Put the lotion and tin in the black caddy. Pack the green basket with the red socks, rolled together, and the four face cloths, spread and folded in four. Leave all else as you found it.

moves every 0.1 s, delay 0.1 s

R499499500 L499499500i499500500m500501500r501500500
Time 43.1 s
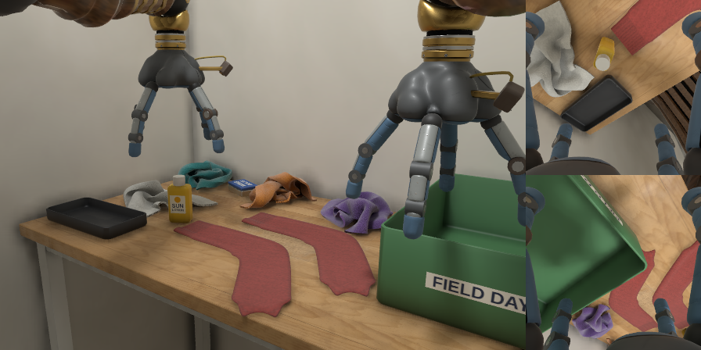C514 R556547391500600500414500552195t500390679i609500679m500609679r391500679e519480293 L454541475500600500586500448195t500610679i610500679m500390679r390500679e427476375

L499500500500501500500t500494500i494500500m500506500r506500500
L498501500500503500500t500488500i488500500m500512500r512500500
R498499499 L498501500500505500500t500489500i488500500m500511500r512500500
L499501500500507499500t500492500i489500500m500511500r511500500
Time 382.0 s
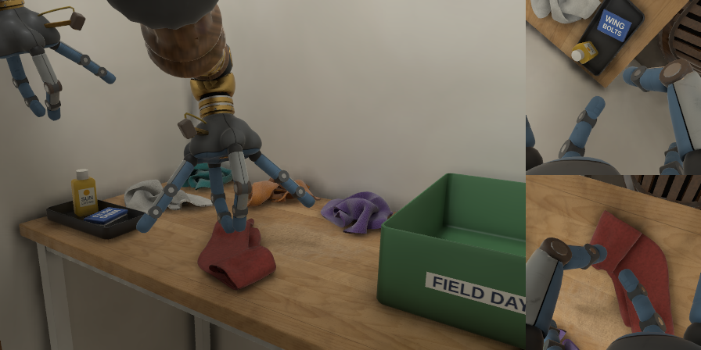C514 R487566422515593467461536585030t500475678i644500659m500524678r354500657e479482345 L397523459514597522575504434040t500530679i646500658m500470679r356500660e342464350

R504500489511500504500
R504500488511499504500
R505500488511500504500
R505500488511500504500
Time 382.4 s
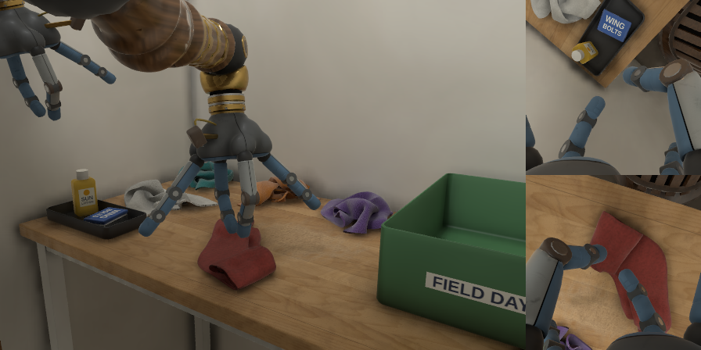C514 R489566418507598483459519589030t500475679i644500659m500524678r354500657e467481331 L397523459514597522575504434040t500530679i646500658m500470679r356500660e342464350

R505500488511500504500
R505500489511500504500e487494473
R505500489511500504500e491494474
R504500489510500504500e492493477
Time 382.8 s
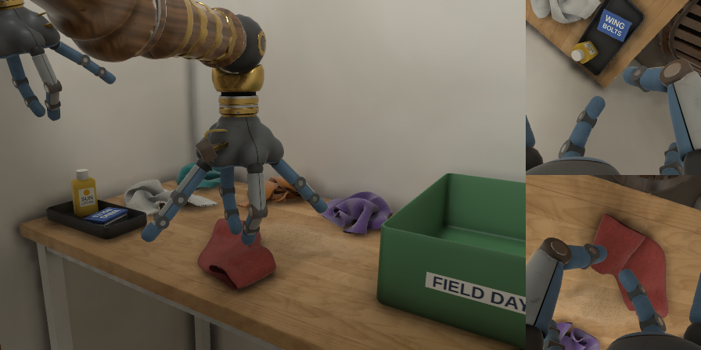C514 R491566414500600500458500591030t500475679i644500659m500524678r354500657e459479319 L397523459514597522575504434040t500530679i646500658m500470679r356500660e342464350

R504500491509500504500e492493481
R504500493507500503500
R502500495505500502500
R501499498
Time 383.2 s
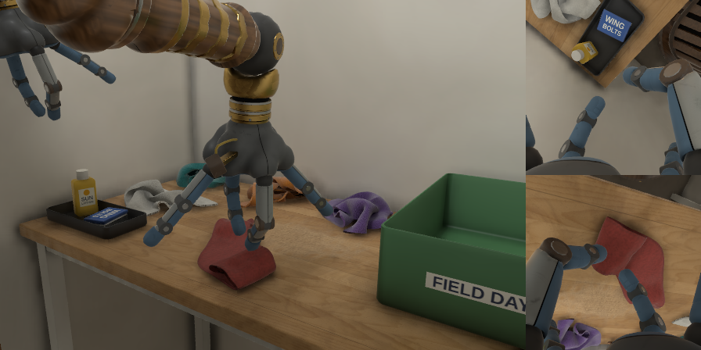C514 R492566411495599512458487590030t500475679i644500659m500524678r354500657e455476310 L397523459514597522575504434040t500530679i646500658m500470679r356500660e342464350

hold
R500500499
hold
Rt500497500m500503500
R500502499500499500500
R501503500501497500500
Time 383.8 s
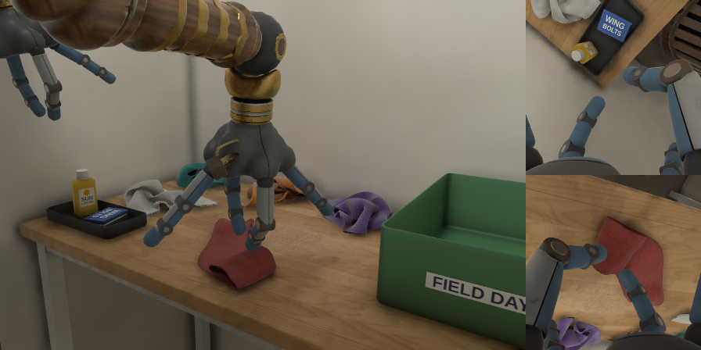C514 R492566411494599513458486590031t500474678i644500659m500525678r354500657e454475309 L397523459514597522575504434040t500530679i646500658m500470679r356500660e342464350

R502504500501495501500
R502506500501494501500
R502508500502494501500
R503508500502493501500
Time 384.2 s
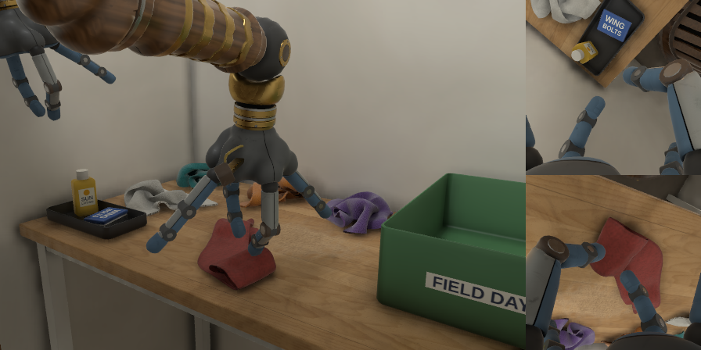C514 R493568411493599514452484587035t500472679i644500659m500527678r354500657e456476309 L397523459514597522575504434040t500530679i646500658m500470679r356500660e342464350

R503507500501492501500
R503508500501492501500
R503508500502492501500
R503508500502493501500
